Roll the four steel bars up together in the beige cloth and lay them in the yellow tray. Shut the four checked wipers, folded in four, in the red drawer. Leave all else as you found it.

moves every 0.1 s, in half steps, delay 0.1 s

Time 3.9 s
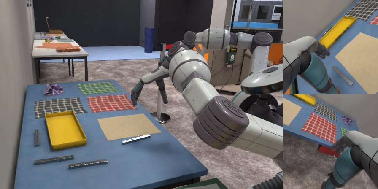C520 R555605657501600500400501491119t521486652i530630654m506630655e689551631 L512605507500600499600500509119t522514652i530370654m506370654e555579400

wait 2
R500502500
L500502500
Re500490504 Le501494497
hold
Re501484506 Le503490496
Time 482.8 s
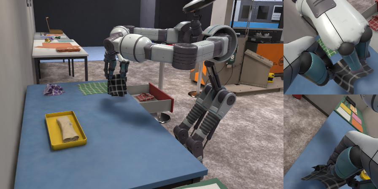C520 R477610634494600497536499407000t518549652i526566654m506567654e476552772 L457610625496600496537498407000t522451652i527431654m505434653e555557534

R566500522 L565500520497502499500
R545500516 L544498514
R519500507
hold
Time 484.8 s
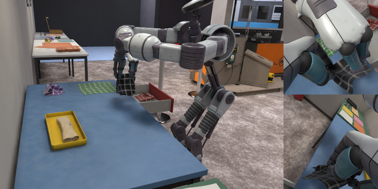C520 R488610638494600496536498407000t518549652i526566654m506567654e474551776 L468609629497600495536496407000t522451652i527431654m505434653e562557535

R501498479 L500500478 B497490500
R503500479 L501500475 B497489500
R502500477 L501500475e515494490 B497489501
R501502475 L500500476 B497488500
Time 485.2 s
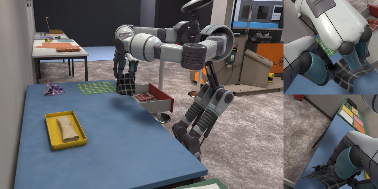C520 R488610638494600496537499407000t518549652i526566654m506567654e472551776 L468609629497600495536496407000t522451652i527431654m505434653e565557538

R502500472 L501500473 B497488500
R503500474 L501502473 B497487500
R502500472 L502500471 B497487500
R504500471 L502500471 B497486500
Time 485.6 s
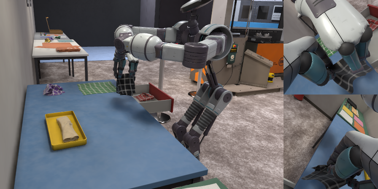C520 R488610638494600496537499407000t518549652i526566654m506567654e470551776 L468609629497600495536496407000t522451652i527431654m505434653e567557542

R503500470e493494470 L501500469 B496485500
R503500470e493494470 L501500469 B496485500
R503500470e493496470 L501500469 B496485500
R502502468 L502500466 B496485500
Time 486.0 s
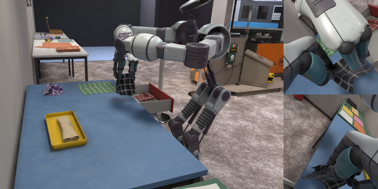C520 R488610638494600496537498407000t518549652i526566654m506567654e467550776 L468609629497600495536496407000t522451652i527431654m505434653e570558547

R503500465 L501500464 B496484501
R503500465 L501500464e518494491 B496484501
R503500465 L502500466 B496484500
R504500467 L502500466 B496484500
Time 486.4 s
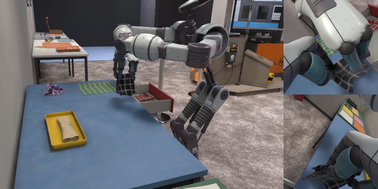C520 R488610638494600496537499407000t518549652i526566654m506567654e465550775 L468609628496600495536496407000t522451652i527431654m505434653e573557552

R506502466 L503502463 B496483500
R503500465 L502500462 B496483500
R503500465 L501500464 B496483500
R503500465e497494466 L501502464 B495483500
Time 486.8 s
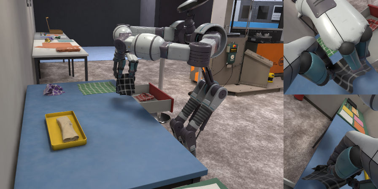C520 R488610638494600496537499407000t518549652i526566654m506567654e464551775 L468609628497600495536497407000t522451652i527431654m505434653e576558558

R504500463e497494466 L501500464 B495483500
R505500464e498496468 L503498463 B496483500
R505500464500502500500 L503498463 B496483500
R503500463 L501502464e517494494 B496483500
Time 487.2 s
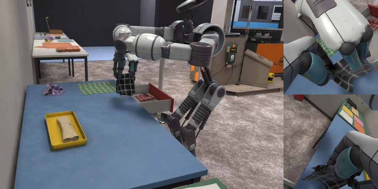C520 R488610638494600496536499407000t518549652i526566654m506567654e463549775 L468609629497600495536497407000t522451652i527431654m505434653e578558564

R503500465 L501502464 B496483500
R503500465 L501498464 B496483501
R504502467 L501500464 B495484501
R504500467 L501500464 B496484500
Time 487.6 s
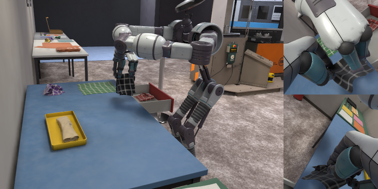C520 R488610638494600496536499407000t518549652i526566654m506567654e462550775 L467609629497600495536497407000t522451652i527431654m505434653e581558571

R506500466 L502500466 B496484500
R504500467 L500502467 B496484500
R502500468 L500502467 B496485500
R505500469e502496472 L502500468 B496485500
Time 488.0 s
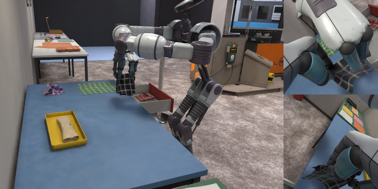C520 R488610638494600496536499407000t518549652i526566654m506567654e462550775 L467609629497600495536497407000t522451652i527431654m505434653e582559577

R505502469e502496472 L502500468e509494496 B496485500
R505500469e503498474 L501500469 B497486500
R504498471e504500471 L500498471 B497487500
R502500472e504500476 L500500471 B497487500
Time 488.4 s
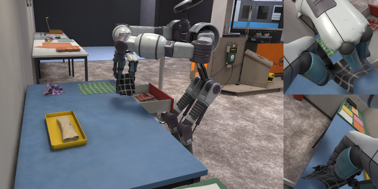C520 R488610638494600496536498407000t518549652i526566654m506567654e462550775 L467609629496600495536497407000t522451652i527431654m505434653e583558582

R502504472e504502476 L500502471 B496487500
R503500474e505500473 L501498473 B497488500
R507500477e505500478 L502500477 B497488500
R504500476e504500480 L501500475 B497489500
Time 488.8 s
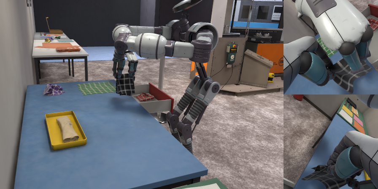C520 R488610638494600496536499407000t518549652i526566654m506567654e462550775 L467609629497600495536497407000t522451652i527431654m505434653e584558587

R502502477e504502480 L500502476 B497490500
R503500479e504500485 L500500478 B498490500
R504498480 L500498480 B498491501
R503502483 L499500483 B498492501
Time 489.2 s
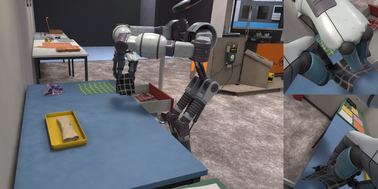C520 R488610638494600496536498407000t518549652i526566654m506567654e463550775 L467609629497600495536497407000t522451652i527431654m505434653e584558591

R503502483 L500500482 B498492500
R504500485 L501500484 B498493500
R503500488 L498502487 B498494500
R501500488 L498500487 B499494500
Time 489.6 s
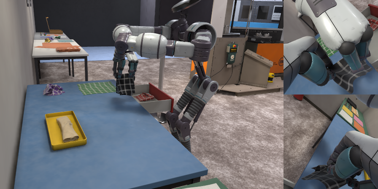C520 R488610638494600496536499407000t518549652i526566654m506567654e463550775 L467609629497600495536497407000t522451652i527431654m505434653e585558594

R501500488 L499500489 B499495500
R502500490 L498500492 B499496500
R503502492 L498500492 B499497500
R504500494 L499500494 B499498500
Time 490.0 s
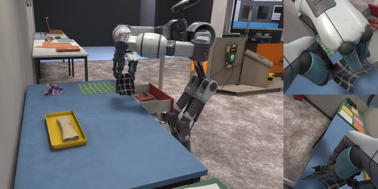C520 R488610638494600496536499407000t518549652i526566654m506567654e464551775 L467609629497600495536496407000t522451652i527431654m505434653e585558596

L498500496 B499498500
R501500497
L497500499
hold
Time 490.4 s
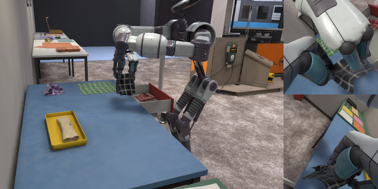C520 R488610638494600496536499407000t518549652i526566654m506567654e464551775 L467609629497600495536496407000t522451652i527431654m505434653e585558597

hold
R502500499
hold
hold
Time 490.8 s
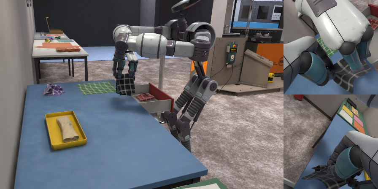C520 R488610638494600496536499407000t518549652i526566654m506567654e464551775 L467609629497600495536496407000t522451652i527431654m505434653e585558597

R500500500 L500500500
hold
hold
hold
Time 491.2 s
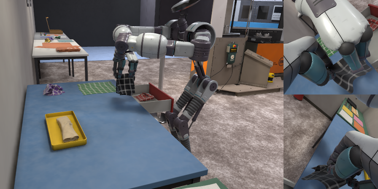C520 R488610638494600496536499407000t518549652i526566654m506567654e464551775 L468609629497600495536496407000t522451652i527431654m505434653e585558597

hold
hold
hold
hold
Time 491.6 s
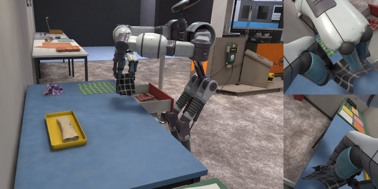C520 R488610638494600496536499407000t518549652i526566654m506567654e464551775 L468609629497600495536496407000t522451652i527431654m505434653e585558597

R526500508498500501500 L524500509498500501500
R552502515496500502500 L550502516495500503500
R566500522495500503500 L562500519493500503500
R568500521e497482512 L563498521495500503500
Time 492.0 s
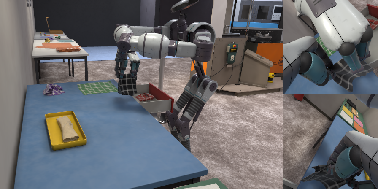C520 R494610640493600494536497407000t518549652i526566654m506567654e463550778 L474610631496600492536494407000t522451652i527431654m505434653e593558595

R565502520496500502500 L562500519494502501500
R561502517496500502500 L560504518496502500500e557490490
R558504519496500502500 L557506517496500502500e552490493
R558506519496500502500 L555504518495500503500e555494494
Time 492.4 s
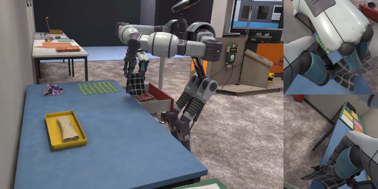C520 R508611645491599491536495407000t518549652i526566654m506567654e463547780 L487610635495599488536491407000t522451652i527431654m505434653e606556593

R555506518496500502500 L552506517e545496496
R552508515 L549508514496500500500
R549512514498500501500 L546512513496500500500
R548512513496500502500 L546512513496500500500
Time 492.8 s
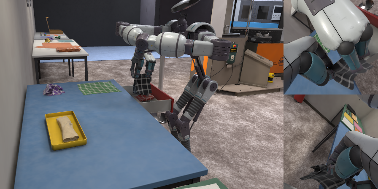C520 R519612649490599489536493407000t518549652i526566654m506567655e463547780 L498611639493598484536487408000t522451652i527431654m505434653e616556593

R551512514e503504492 L546512513496502502500
R548512513498500501500 L544510513496502502500
R537518509498500501500 L533518509496500500500
R523528507498500501500 L520528506
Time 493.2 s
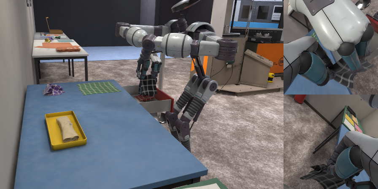C520 R529615652489598487536491407000t518549652i526566654m506567655e463550778 L509615642493598480536484408000t522451652i527431654m505434653e624556593

R512532501497500499500 L510534502496500497500
R506536499 L502536499495500498500
R504538500497500499500 L502538499
R504536498e499526503 L502536499496500500500
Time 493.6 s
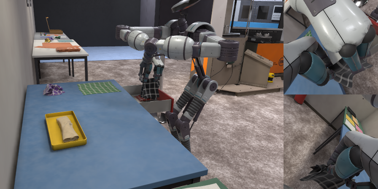C520 R531622652489598485536490407000t518549652i526566654m506567655e463556778 L510621642494597478536481408000t522451652i527431654m505434653e624557593

R504538498497500499500e501528502 L501536497495500498500
R501536497497500499500e500530504 L497536499495500498500
R496538497497500499500e502536504 L495538498495500498500
R495538498497500499500e501536506 L495538498495500498500
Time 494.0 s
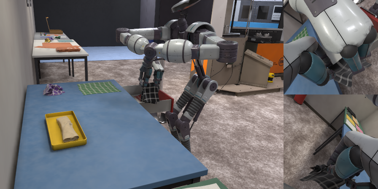C520 R531630651490598483536488408000t518549652i526566654m506567655e463562779 L511629642496597475536478409000t522451652i527431654m505434653e622559593

R496536497495502498500e502534508 L494536496493502499500
R496536497e502534508 L494536496493502499500
R496536497497500499500 L495536498495500498500
R496538497497500499500 L495538498495500498500
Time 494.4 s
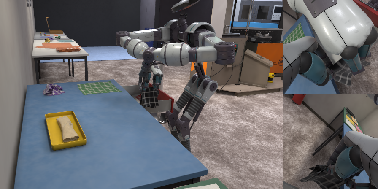C520 R530637651491598481536485408000t518549652i526566654m506567655e464569780 L510637641497595470534473410000t522451652i527431654m505434653e619561593

R494536496496500500500 L493536499493500499500
R494536501 L491534500493500499500
R494528510497500499500 L493528508
R494522516496500497500 L492520517496500500500
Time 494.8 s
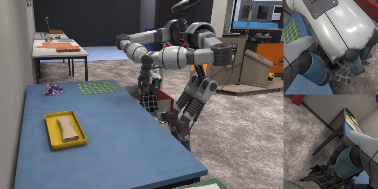C520 R529645651491597479536483408000t518549652i526566654m506567655e464576783 L508644641499594466534469411000t522451652i527431654m505434653e615564593

R493518519 L490516520496500500500
R492518520497500499500 L490516520496500500500e472502502
R492518520 L490518520496500500500
R492520520497500499500 L490516520496500500500
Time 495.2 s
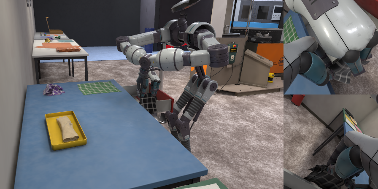C520 R527649655492597477536481408000t518549652i526566654m506567655e464580788 L507648645499593463534466412000t522451652i527431654m505434653e610565593

R492518520 L492518520496500497500
R492518521e499510525 L492518520496500497500
R491516524497500499500e498508529 L491516522496500500500
R490516525 L490514525496500500500
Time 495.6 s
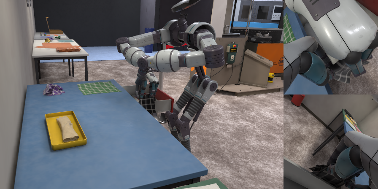C520 R525652659493597475535479409000t518549652i526566654m506567655e463582794 L505652650501592460534462414000t522451652i527431654m505434653e604567594

R491514527 L490512529
R489514528 L489512528497502499500
R489514528497500499500 L489512528
R489514528 L489512528497500499500
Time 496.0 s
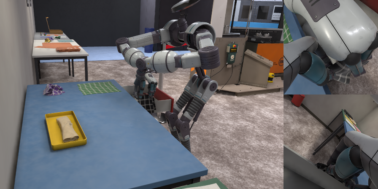C520 R523655664493596474535478409000t518549652i526566654m506567655e463584801 L502654655501591459533461414000t522451652i527431654m505434653e597569595

R491512528 L490512529
R491512528 L490512529497500499500
R489512528499500498500 L489514528496500500500
R490512525497500499500 L490512525e469504508
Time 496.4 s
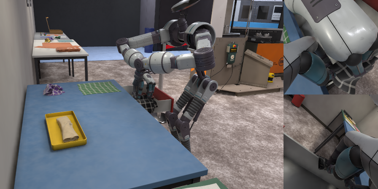C520 R520658671494596473535477409000t518549652i526566654m506567655e463585809 L500657662502590456533458415000t522451652i527431654m505434653e591572597

R495508518 L494506516
R499502507 L498500505500500500500
hold
hold
